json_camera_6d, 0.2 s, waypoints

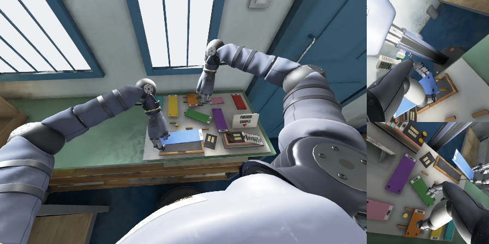R 116 -147 660, -7 19 98, -15 97 -20, 73, tips 15 2 125, 24 91 126, 6 91 126, -10 40 66, -21 39 60. L -96 74 541, 21 51 83, -9 -84 54, 52, tips 14 -14 124, 24 -80 126, 6 -81 125, -10 -43 56, -22 -42 51. Base. Head -23 55. Camera 598, 0 -58 -82
{"right": {"position": [0.116, -0.147, 0.660], "rotation": [0.987, 0.159, 0.036, -0.149, 0.968, -0.202], "gripper": 0.073, "thumb": [0.015, 0.002, 0.125], "index": [0.024, 0.091, 0.126], "middle": [0.006, 0.091, 0.126], "ring": [-0.010, 0.040, 0.066], "little": [-0.021, 0.039, 0.060]}, "left": {"position": [-0.096, 0.074, 0.541], "rotation": [-0.974, 0.184, 0.133, -0.086, -0.840, 0.536], "gripper": 0.052, "thumb": [0.014, -0.014, 0.124], "index": [0.024, -0.080, 0.126], "middle": [0.006, -0.081, 0.125], "ring": [-0.010, -0.043, 0.056], "little": [-0.022, -0.042, 0.051]}, "base": [0.000, 0.000, 0.000], "head": [-0.399, 0.958]}

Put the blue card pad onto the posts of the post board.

{"right": {"position": [0.116, -0.147, 0.660], "rotation": [0.987, 0.159, 0.036, -0.149, 0.968, -0.202], "gripper": 0.073, "thumb": [0.015, 0.002, 0.125], "index": [0.024, 0.091, 0.126], "middle": [0.006, 0.091, 0.126], "ring": [-0.010, 0.040, 0.065], "little": [-0.021, 0.039, 0.059]}, "left": {"position": [-0.094, 0.077, 0.543], "rotation": [-0.974, 0.186, 0.131, -0.086, -0.833, 0.546], "gripper": 0.037, "thumb": [0.018, -0.050, 0.114], "index": [0.023, -0.061, 0.123], "middle": [0.005, -0.062, 0.120], "ring": [-0.010, -0.043, 0.056], "little": [-0.021, -0.041, 0.052]}, "base": [0.000, 0.000, -0.001], "head": [-0.399, 0.958]}
